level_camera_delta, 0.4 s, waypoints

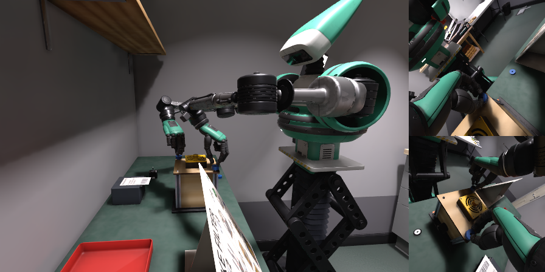R -112 254 890, 1 100 1, 51 1 -86, 8, tips 15 35 125, 23 58 125, 7 59 125, -10 40 66, -21 39 60. L 41 253 767, -1 100 0, -97 -1 26, 9, tips 15 -35 124, 24 -59 125, 6 -59 125, -10 -40 66, -21 -39 60. Base. Camera 450, 0 21 98, 100 0 0

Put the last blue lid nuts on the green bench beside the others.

R501501500502599502526t500488500i500512501m500512500r500500500l500500500 L500500499500402500525t500512500i500489500m500488500r500500500l500500500 B500500500
